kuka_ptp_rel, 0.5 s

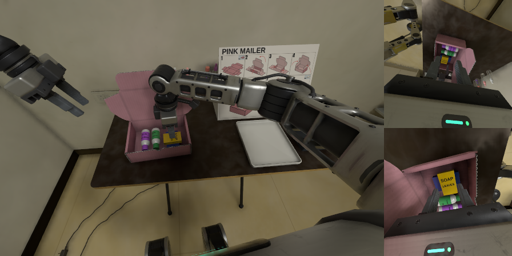R joints 70 12 -80 78 69 -90 -24, 473 -14 83, 1 0 -100, -100 4 -1, 44. L joints 86 54 -77 91 106 -87 -54, 476 219 239, -2 -37 -93, 100 -4 -1, 36. Torso joints 376. Base. Head -12 50. Camera 115 -16 508, 63 -13 -77, -21 -98 0

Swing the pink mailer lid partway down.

R: PTP_REL {A1 5.24, A2 17.99, A3 11.05, A4 17.84, A5 12.66, A6 -6.35, A7 -1.12}
R: GRIP(35.8)
L: PTP_REL {A1 6.08, A2 -18.80, A3 1.80, A4 -23.93, A5 4.02, A6 -3.75, A7 -2.52}
